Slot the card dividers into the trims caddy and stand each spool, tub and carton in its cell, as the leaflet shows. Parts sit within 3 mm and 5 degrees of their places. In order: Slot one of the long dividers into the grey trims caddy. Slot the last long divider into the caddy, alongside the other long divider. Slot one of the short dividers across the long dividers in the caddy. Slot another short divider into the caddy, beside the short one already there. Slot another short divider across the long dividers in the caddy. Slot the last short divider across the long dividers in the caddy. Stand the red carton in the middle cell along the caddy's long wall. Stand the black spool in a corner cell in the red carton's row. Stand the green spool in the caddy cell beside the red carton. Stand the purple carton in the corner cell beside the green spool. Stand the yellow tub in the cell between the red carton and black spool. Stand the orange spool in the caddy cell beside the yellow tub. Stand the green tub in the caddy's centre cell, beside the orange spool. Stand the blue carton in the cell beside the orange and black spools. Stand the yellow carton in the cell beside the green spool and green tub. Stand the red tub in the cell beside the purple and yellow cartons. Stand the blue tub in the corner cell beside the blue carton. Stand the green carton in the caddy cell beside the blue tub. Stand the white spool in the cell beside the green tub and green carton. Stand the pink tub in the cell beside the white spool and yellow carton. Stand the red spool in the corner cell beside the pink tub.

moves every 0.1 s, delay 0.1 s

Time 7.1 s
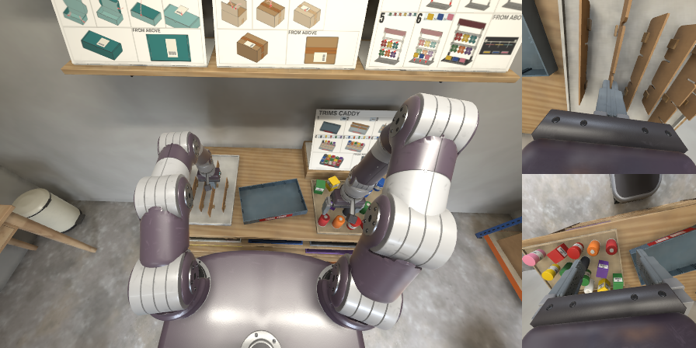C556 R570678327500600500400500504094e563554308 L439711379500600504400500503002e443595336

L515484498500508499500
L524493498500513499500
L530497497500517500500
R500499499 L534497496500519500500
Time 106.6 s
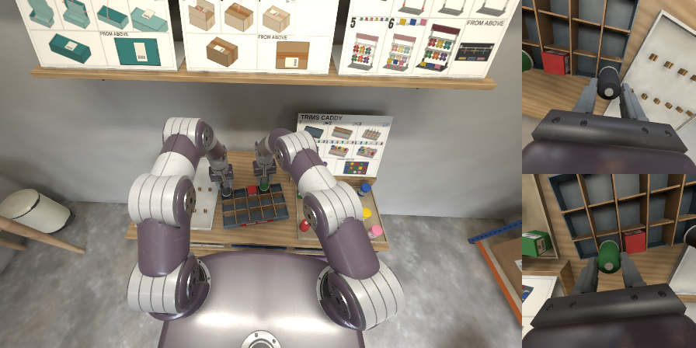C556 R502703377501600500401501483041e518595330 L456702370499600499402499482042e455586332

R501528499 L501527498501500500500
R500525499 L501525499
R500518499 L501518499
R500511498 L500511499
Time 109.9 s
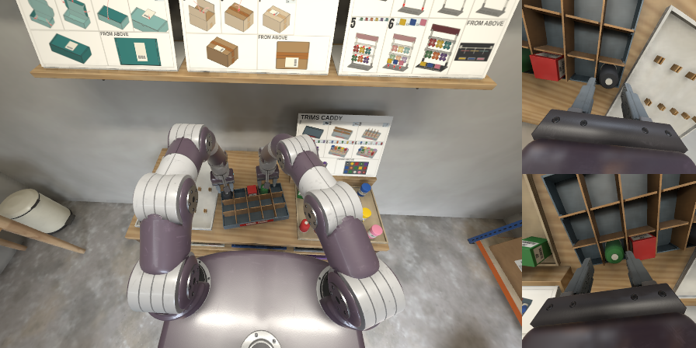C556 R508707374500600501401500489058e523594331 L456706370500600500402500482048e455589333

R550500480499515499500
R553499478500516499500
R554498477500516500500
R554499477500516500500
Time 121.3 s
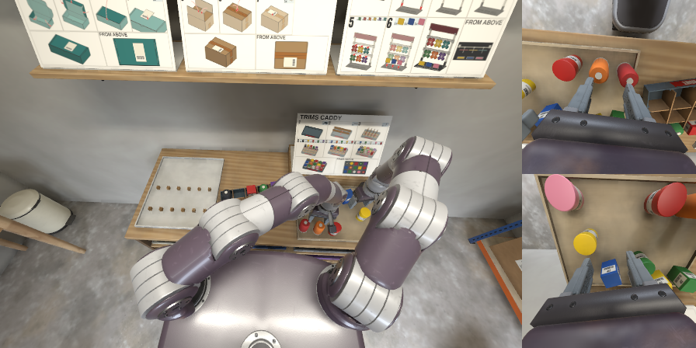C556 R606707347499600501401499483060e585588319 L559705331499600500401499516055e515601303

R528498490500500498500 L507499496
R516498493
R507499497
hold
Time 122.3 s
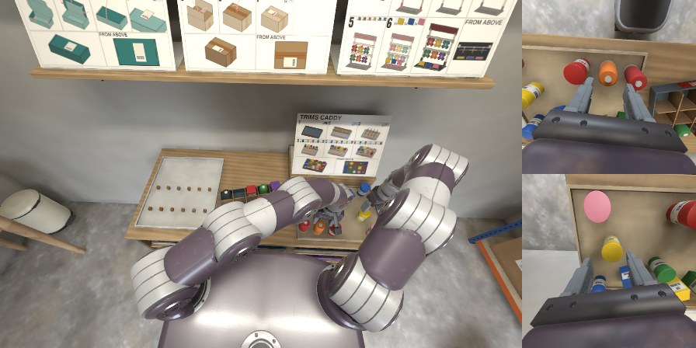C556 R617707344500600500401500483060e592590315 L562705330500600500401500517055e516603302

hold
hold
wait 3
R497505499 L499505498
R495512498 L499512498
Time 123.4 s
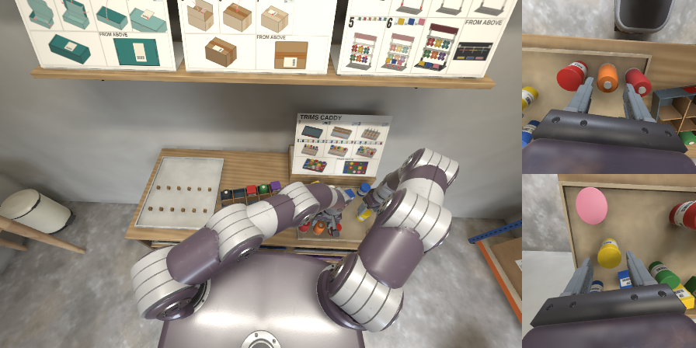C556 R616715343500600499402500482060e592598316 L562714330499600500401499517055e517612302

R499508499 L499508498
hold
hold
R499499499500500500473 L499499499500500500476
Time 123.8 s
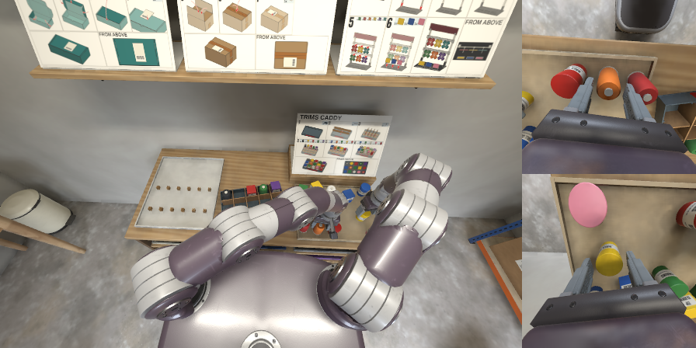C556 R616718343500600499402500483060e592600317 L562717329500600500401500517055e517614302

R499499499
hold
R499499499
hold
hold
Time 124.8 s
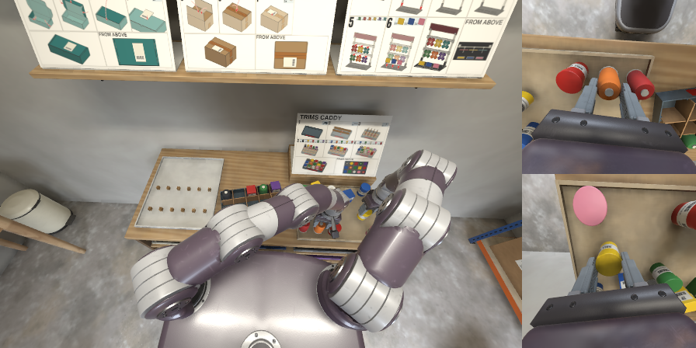C556 R615713343500600500402500483043e592595316 L562712329500600500401500517042e516609302

R497461499 L497462499
R491472501 L493471500
R482484503 L485482501500499500500
R469493505 L473491502500498500500
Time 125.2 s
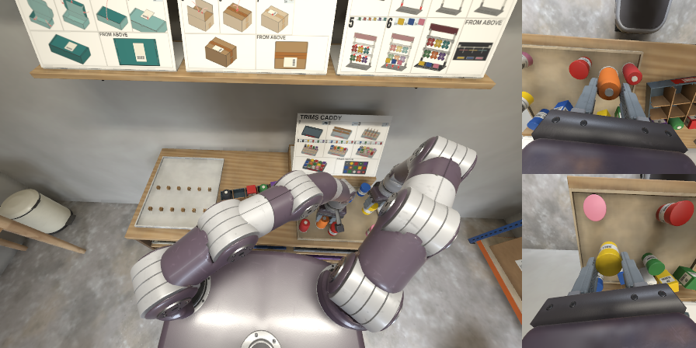C556 R613698344500600500402500483043e587581314 L561696330500600500401500517042e514593302

R458496507 L462496504500497500500
R448498508 L452498504500496500500
R443498509 L445498505500496501500
R441499509 L443498505500496501500
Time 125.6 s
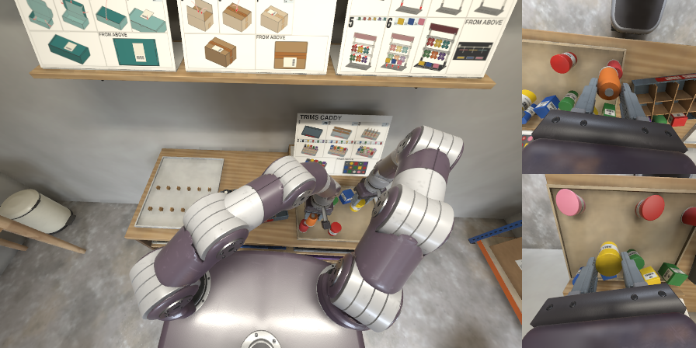C556 R595696347501600499402501483043e576577319 L544695332501600500401501512042e506583305

R442499509 L444499505500496501500
R442499509 L444499505500495501500
R442499510 L444499505500495501500
R442499510 L443499505500496501500
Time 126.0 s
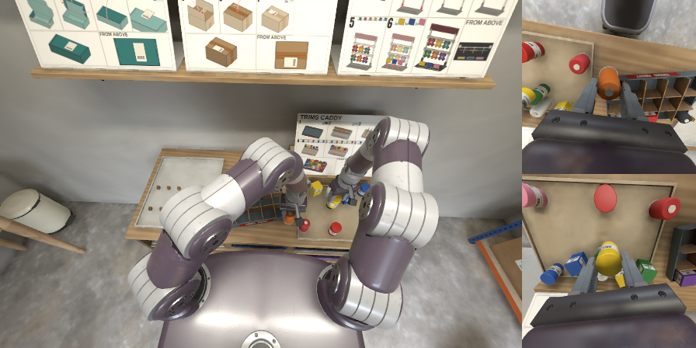C556 R575696351501600499402501483043e565576322 L524695334501600500400501507042e498578309

R442499509 L443499505500496501500
R441499509 L443499506500496500500
R441499510 L444499506500496500500
R441499510 L444499506500495501500
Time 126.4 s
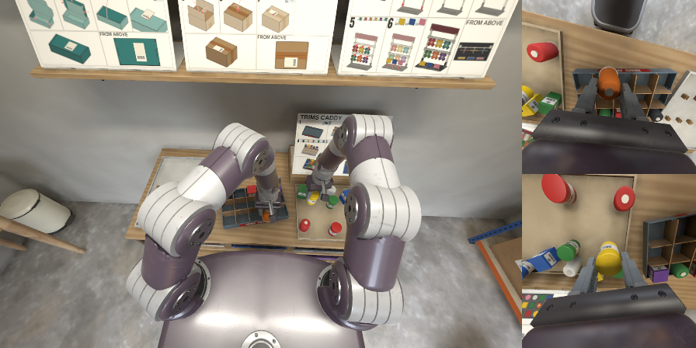C556 R549697356501600499402501483043e544576325 L498695337501600500400501500042e482572315

R442498510 L444500505500495501500
R442498510 L444500505500496501500
R442499510 L444499506500496501500
R442499510 L444499506500496501500
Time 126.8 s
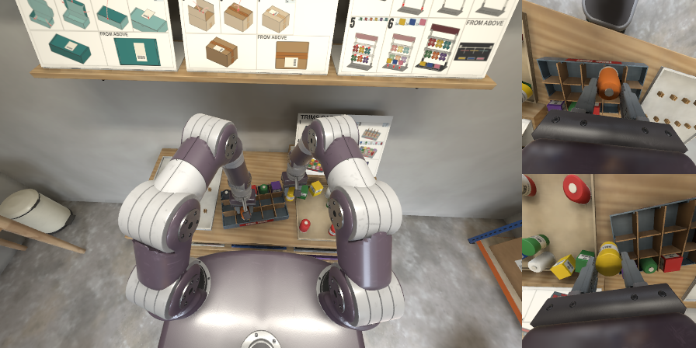C556 R525696361501600499402501483043e529579325 L475695340501600500400501494042e466571320

R442499509e466511502 L444500506500495501500e477500504
R441499510 L444500506500495501500e459502505
R442499510 L445499507500496500500e459503504
R443499509 L450499506500496501500e463502502
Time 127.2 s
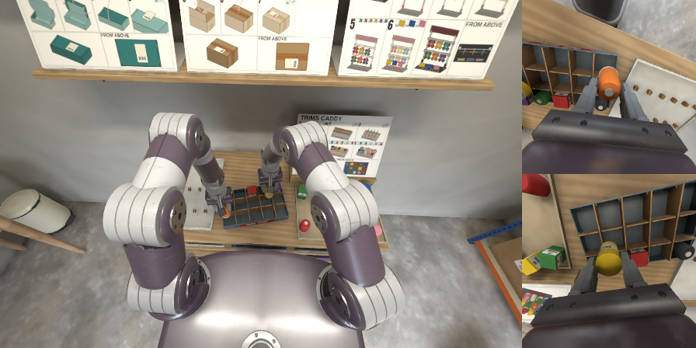C556 R501697365501600499402501483043e515585325 L452696342501600499401501487042e449572321

R444498509 L459499505500497501500
R449498509 L471499503500498501500
R456499507 L482499502501499501500
R469499505 L492498501
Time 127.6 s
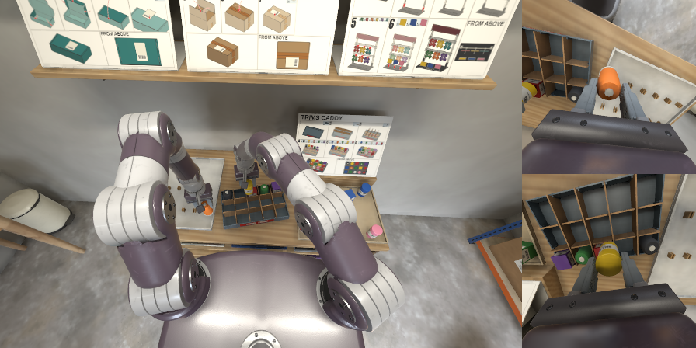C556 R479697369502600499402501483043e505595323 L436695344501600499401501483042e440572321

R481499503 L498499500
R492499502500500501500
R498499500
hold
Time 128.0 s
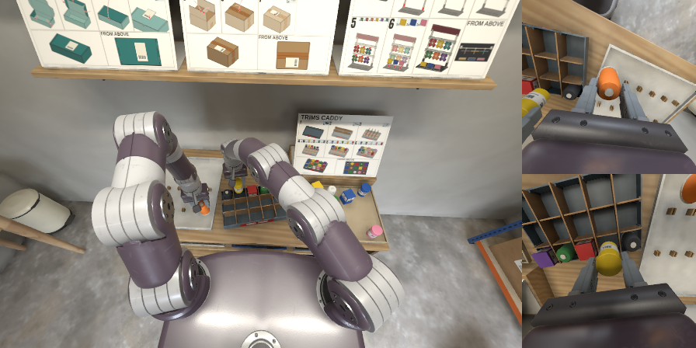C556 R472697371501600500401501483043e502598323 L435696344501600500401501483042e439572321

hold
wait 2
R503499498 L503498499
hold
hold
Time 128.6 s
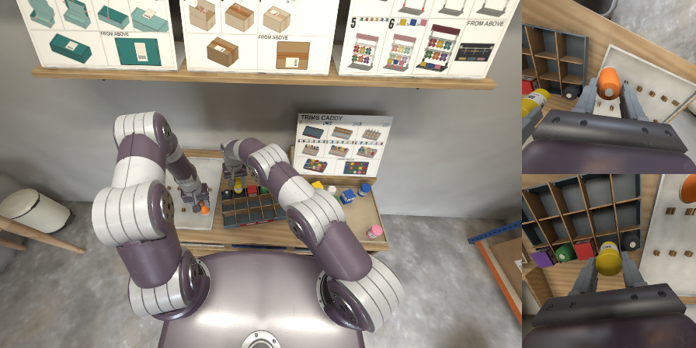C556 R472697371501600500401501483043e503598323 L435695344501600500401501483042e440572321

hold
L501499499
hold
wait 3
R502501501500500501500 L501498506499499501500
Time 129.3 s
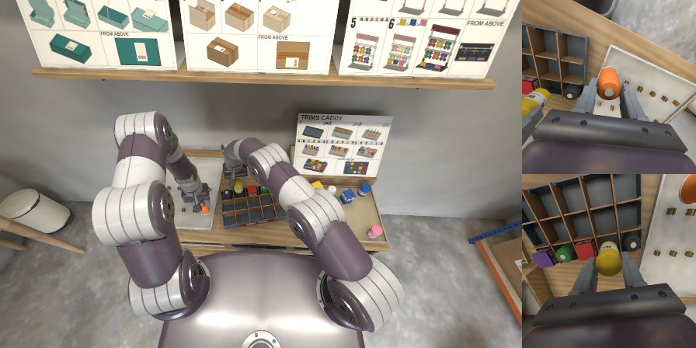C556 R472697371501600499401501483043e503598323 L435695344501600500401501483042e440572321

R503505502 L502498514
R503511502 L502499518
R502516501 L502499517
R501523500500500501500 L501499509500500500500
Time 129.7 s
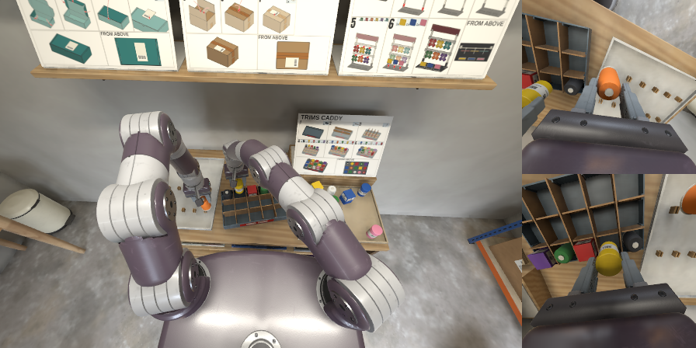C556 R473701371500600499401500483043e503603324 L435695351500600499402500482042e441574324

R500528499 L501498503
R501530499
R501527499
R501520499
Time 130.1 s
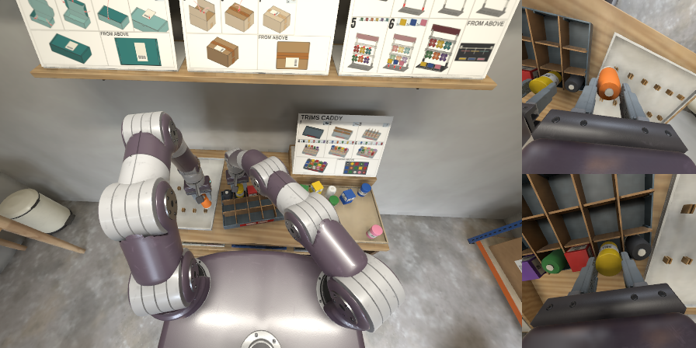C556 R473714372500600499401499483043e503616324 L436695352500600499402500482042e441574324

R501512499
R501507499
R501505499
R501502499
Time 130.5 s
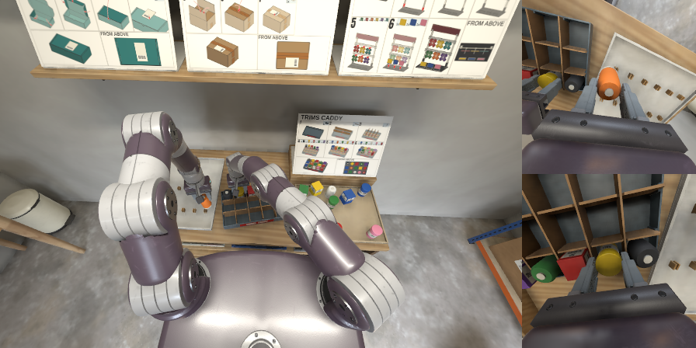C556 R473718372499600499401499483043e503621324 L436695352500600499402500482042e441574324

R501501499500500500510
R501500499500500500507
hold
hold
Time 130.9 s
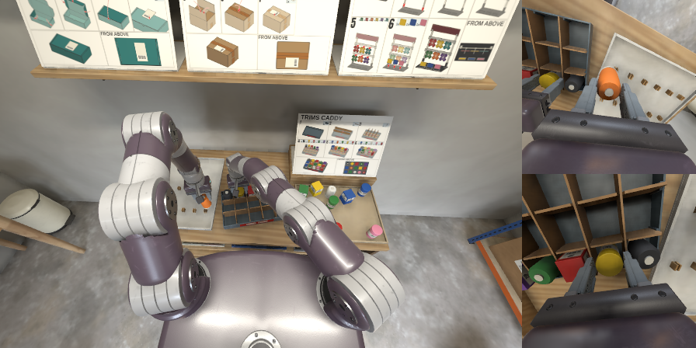C556 R473719372499600499401499483050e503622324 L436695352500600499402500482042e441574324

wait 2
R501492498
R501485498
R502476499
R505472499 L502499499
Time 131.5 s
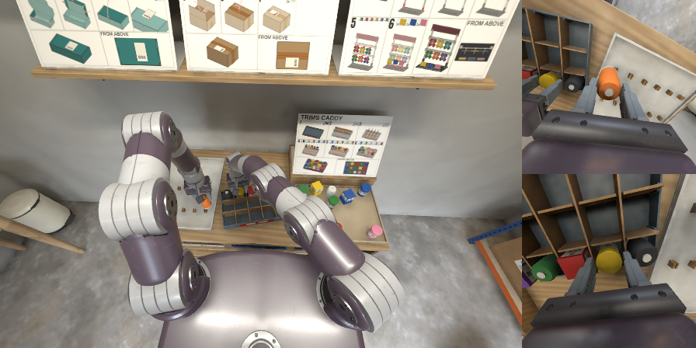C556 R472715372499600499401499483050e503615324 L436695352500600499402500482042e441574324

R514477500 L507499500
R525487501 L515499501
R538494504 L528500503
R549497506 L539500505
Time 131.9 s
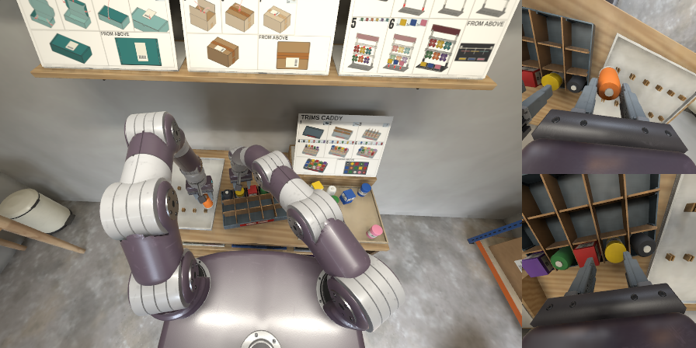C556 R480707373499600499402499483050e508604327 L440695353500600499402499482042e446574325

R556499507 L549500507500500500500
R557499507 L555500508500500500500
R553498506 L553501507
R546498505 L547502506
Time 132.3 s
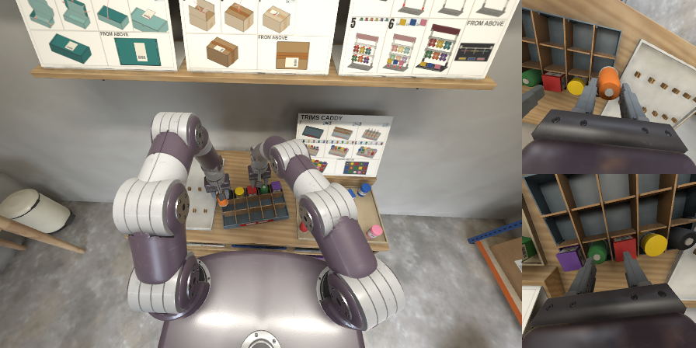C556 R501707376499600499402498483050e520599331 L460696356499600498402498482042e459576326

R533499503 L535504505
R520499502 L523508502
R509499500 L511516500
L503524500
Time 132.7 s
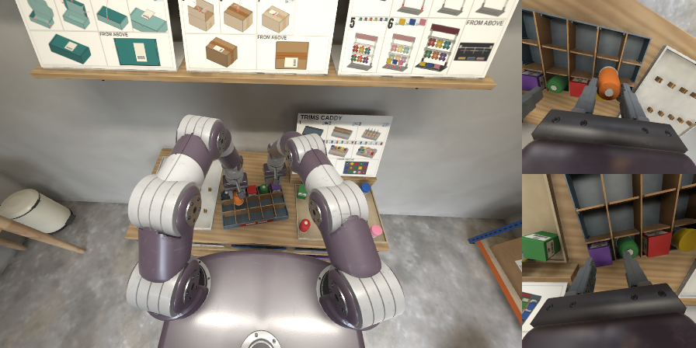C556 R513707377499600499402498483050e525597332 L473699358499600498402499482042e466581327

R500499499 L500530499
L500530499
L500523499
L500514499
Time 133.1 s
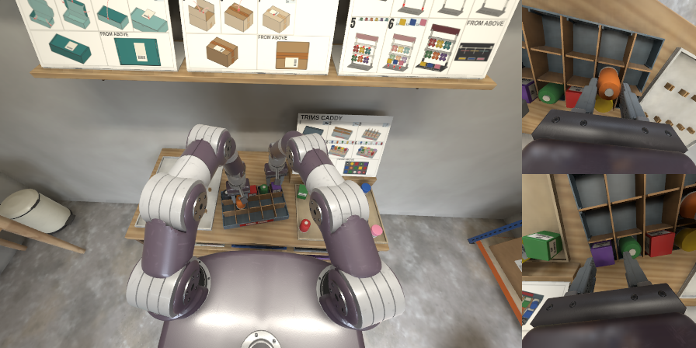C556 R514707377499600499402499483050e526597332 L473712358499600498402499482042e467591330

L500505499
hold
L500499499
hold
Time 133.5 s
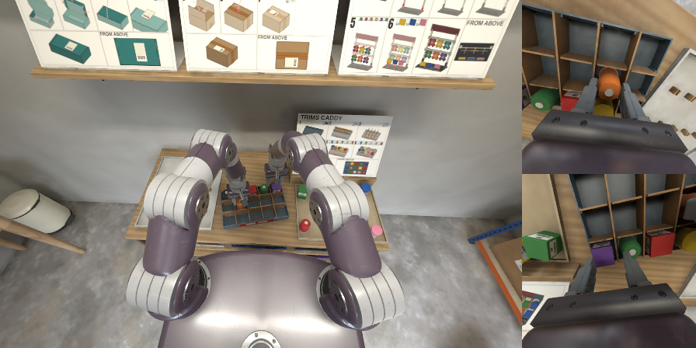C556 R514707377499600499402499483050e526597332 L473714358500600498402499482042e467593331

L500499499
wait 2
R499499499
L499499499
hold
L500499499
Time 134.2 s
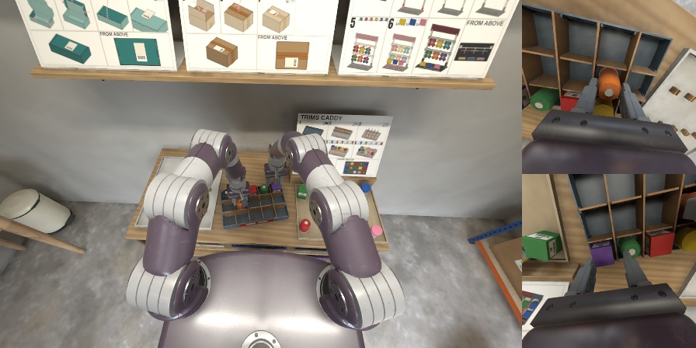C556 R513707377499600499402499483050e526598332 L473714358500600498402499482042e467593331

hold
hold
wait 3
L501502498
L502505497
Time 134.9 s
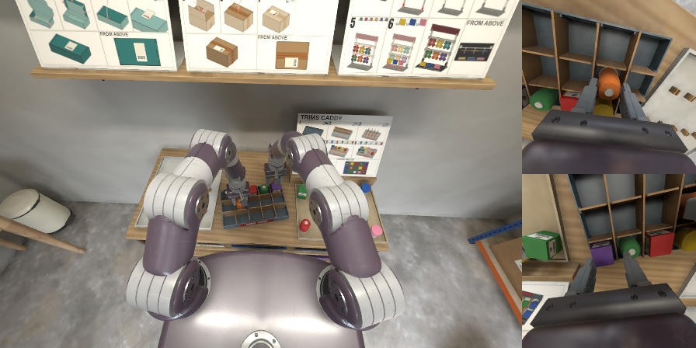C556 R513707377499600499402499483050e526598332 L473714358500600498402499482042e467593331

L502506498
L501505499
hold
L500501499501500500510
